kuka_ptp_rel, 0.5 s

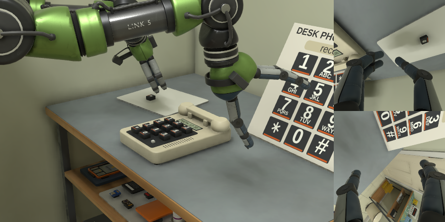R joints 10 -6 104 0 -91 0, 534 -300 1012, 72 -12 -68, 67 -12 73, 126, tips 0 -75 146, 12 74 147, -12 74 147. L joints -13 -7 91 -47 -68 -72, 506 203 929, 38 -4 -92, 25 97 6, 25, tips 0 21 146, 12 -20 147, -12 -21 147. Torso joints 838. Base. Camera 23 -1002 1339, 36 86 -35, 92 -40 -3

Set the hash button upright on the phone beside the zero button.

R: PTP_REL {A1 0.07, A2 -0.21, A3 0.30, A4 0.03, A5 -0.01, A6 -0.07}
L: PTP_REL {A1 12.82, A2 18.99, A3 -26.14, A4 7.71, A5 -17.14, A6 2.92}
L: GRIP(24.9)
